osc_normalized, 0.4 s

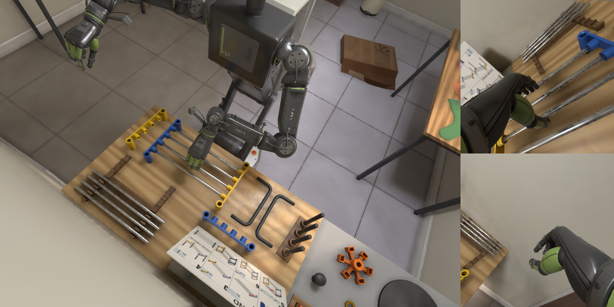R 498 -361 403, 42 0 -91, 89 18 42, 7, tips 15 31 125, 16 63 125, 6 43 74, -10 40 66, -22 39 59. L 433 53 94, 0 2 -100, -100 1 0, 73, tips 15 -3 125, 21 -90 126, 4 -91 126, -13 -91 122, -28 -93 108. Base. Camera 793 339 1037, -43 -17 -89, -55 83 11

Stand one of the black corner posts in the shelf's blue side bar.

[0.000, 0.000, 0.000, 0.000, 0.000, 0.000, 0.86, 0.000, 0.000, 0.000, 0.000, 0.000, 0.000, 0.000, 0.000, 0.000, 0.000, 0.000, 0.000, 0.000, 0.000, 0.000, 0.000, 0.000, 0.000, 0.000, 0.000, 0.000, -1.00, -0.001, 0.090, -0.009, 0.014, -0.091, -0.005, 0.013, -0.080, -0.003, 0.015, 0.306, -0.256, 0.044, 0.326, -0.132, 0.000, 0.000, 0.000]
